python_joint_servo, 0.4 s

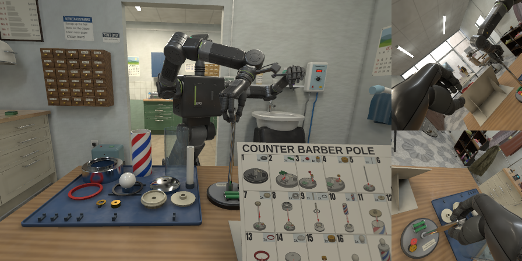R joints 123 11 -126 72 -80 98 -53, 553 -162 297, 0 0 -100, 18 -98 0, 14, tips 16 31 125, 24 59 125, 6 61 125, -10 42 57, -22 42 52. L joints 48 83 -23 113 133 -40 -41, 442 269 426, 48 -51 -71, -39 60 -70, 16, tips 15 -31 124, 21 -62 125, 4 -62 126, -12 -62 122, -28 -65 109. Torso joints 312. Base. Camera 1067 -584 397, -86 46 -22, 47 88 2
right.servo_j([2.150, 0.183, -2.200, 1.249, -1.392, 1.718, -0.930])
right.gripper.move(0.014)
right.move_thumb(0.016, 0.031, 0.125)
right.move_index(0.024, 0.059, 0.125)
right.move_middle(0.006, 0.061, 0.125)
right.move_ring(-0.010, 0.042, 0.057)
right.move_little(-0.022, 0.042, 0.052)
left.servo_j([0.834, 1.456, -0.399, 1.965, 2.330, -0.692, -0.707])
left.gripper.move(0.016)
left.move_thumb(0.015, -0.031, 0.124)
left.move_index(0.021, -0.062, 0.125)
left.move_middle(0.004, -0.062, 0.126)
left.move_ring(-0.012, -0.062, 0.122)
left.move_little(-0.028, -0.065, 0.109)
torso.move(0.312)
base.move(0.000, 0.000, 0.000)

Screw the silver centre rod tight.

right.servo_j([2.202, 0.499, -2.104, 1.659, -1.719, 1.284, -1.577])
right.gripper.move(0.020)
right.move_thumb(0.015, 0.029, 0.124)
right.move_index(0.023, 0.064, 0.125)
right.move_middle(0.006, 0.064, 0.125)
right.move_ring(-0.010, 0.040, 0.064)
right.move_little(-0.021, 0.040, 0.058)
left.servo_j([0.833, 1.455, -0.400, 1.963, 2.330, -0.692, -0.709])
left.move_index(0.021, -0.063, 0.126)
left.move_middle(0.004, -0.063, 0.126)
